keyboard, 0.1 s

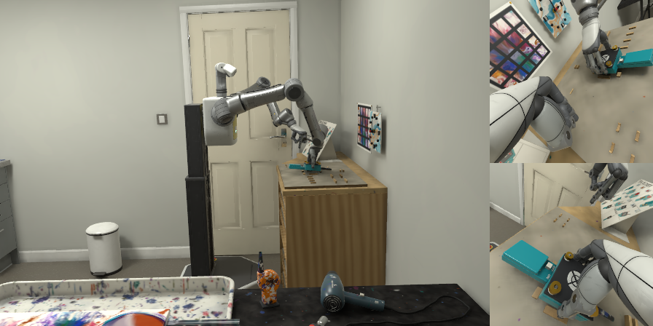R 380 494 2481, -15 98 -10, 2 10 99, 86, tips 11 1 134, 26 104 137, 7 103 136, -10 103 132. L 345 413 2731, 0 100 0, -80 0 59, 0, tips 23 -48 87, 19 -51 134, 7 -47 80, -11 -43 71. Base. Camera 1437, -1 18 98, 100 4 0

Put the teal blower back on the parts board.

R> f1 x15
